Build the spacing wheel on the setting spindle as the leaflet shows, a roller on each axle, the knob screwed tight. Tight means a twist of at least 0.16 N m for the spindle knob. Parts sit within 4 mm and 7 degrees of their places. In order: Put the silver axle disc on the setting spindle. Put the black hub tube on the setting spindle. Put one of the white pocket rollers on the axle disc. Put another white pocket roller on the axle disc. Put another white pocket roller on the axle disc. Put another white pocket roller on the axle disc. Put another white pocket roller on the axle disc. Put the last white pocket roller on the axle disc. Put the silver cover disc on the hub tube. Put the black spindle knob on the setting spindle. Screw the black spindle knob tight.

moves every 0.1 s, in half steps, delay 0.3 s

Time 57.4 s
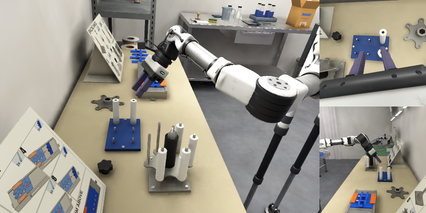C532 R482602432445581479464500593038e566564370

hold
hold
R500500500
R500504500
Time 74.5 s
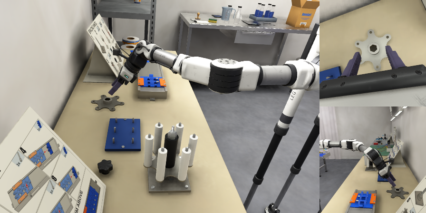C532 R456622472440580501501500600062e551568406

R473548499
R486540501
R494528499
hold
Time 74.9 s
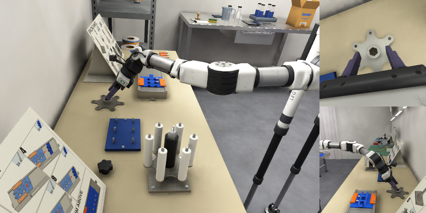C532 R451631472441581501501500600062e551573412

hold
hold
R500500500500500500460
R500500500500500500460
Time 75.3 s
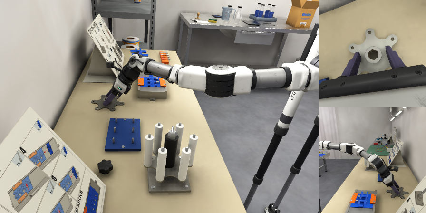C532 R449636472441580501501500600062e551575413

R500500500500500500460
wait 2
R500500500500500500460
R500500500500500500464
hold
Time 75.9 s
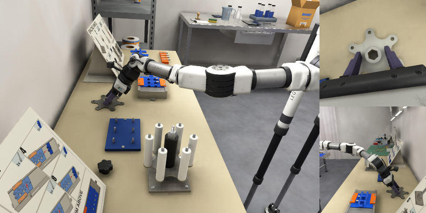C532 R450636472440580501501500600042e551575413

R502484500
R502456498
R508424486
R520404468500498502500
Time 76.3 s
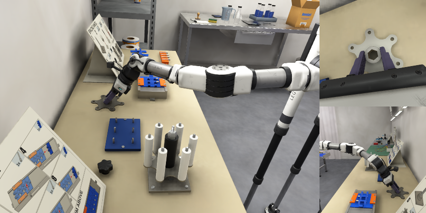C532 R450635472441581501501500600036e551575412

R536408444
R549426424500498500500
R555446411
R560458406500496498500
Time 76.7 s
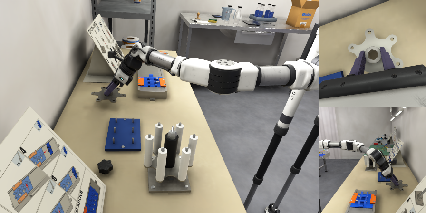C532 R453619467440580500500500600036e552566403

R562462405
R562464407500496500500
R560462406
R562464405500496500500
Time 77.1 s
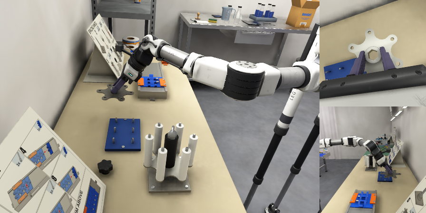C532 R465609448440580499498500600036e559560381

R561464403
R562464405
R562462405500498498500
R562462405500496498500e579476432
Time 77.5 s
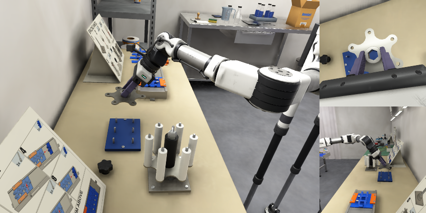C532 R477602430440580498496500600036e571556363

R562462405500496500500e586478435
R562462405500496500500
R562464405
R559464404500498500500
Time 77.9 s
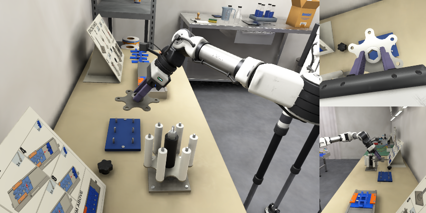C532 R491594409440580497494500600036e587552349

R559462404500498500500
R562462405500496500500
R560468407
R557480412500496500500
